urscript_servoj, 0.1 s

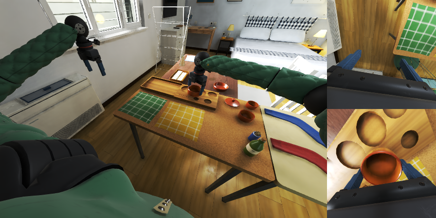R joints 90 10 -92 80 -89 88 -84, 816 165 83, -1 0 -100, -42 -91 1, 98. L joints -54 79 75 115 93 -112 16, 487 694 239, 0 0 -100, 0 -100 0, 110. Torso joints 563. Base. Camera 133 47 526, 63 35 -69, 48 -88 0
servoj([1.5770, 0.1705, -1.6059, 1.4034, -1.5535, 1.5398, -1.4710]) # right
rq_move(27) # right
servoj([-0.9370, 1.3838, 1.3175, 2.0139, 1.6239, -1.9496, 0.2803]) # left
rq_move(0) # left
set_torso([0.563])
set_base([0.000, 0.000, 0.0000])

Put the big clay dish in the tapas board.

servoj([1.5781, 0.0770, -1.6025, 1.2384, -1.5560, 1.5408, -1.5424]) # right
rq_move(50) # right
set_base([0.000, 0.000, 0.0001])
